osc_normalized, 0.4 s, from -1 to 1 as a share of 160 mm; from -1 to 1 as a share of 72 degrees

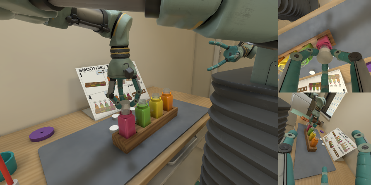R 424 -222 289, 15 99 -8, 99 -15 1, 142, tips 0 -82 147, 71 41 147, -71 41 147. L 367 315 174, 0 0 -100, -40 92 0, 34, tips 0 25 146, 22 -12 146, -23 -12 146. Base. Camera -33 446 346, 86 -40 -31, -44 -90 -5

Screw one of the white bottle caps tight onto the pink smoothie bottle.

[0.000, 0.000, 0.000, 0.000, 0.000, 0.000, -1.00, 0.000, 0.000, 0.000, 0.000, 0.000, 0.000, 0.000, 0.000, 0.000, -0.001, -0.004, -0.054, 0.000, 0.000, 0.000, 0.73, 0.000, 0.000, 0.000, 0.000, 0.000, 0.000, 0.001, -0.006, 0.005, 0.000, 0.000, 0.000]
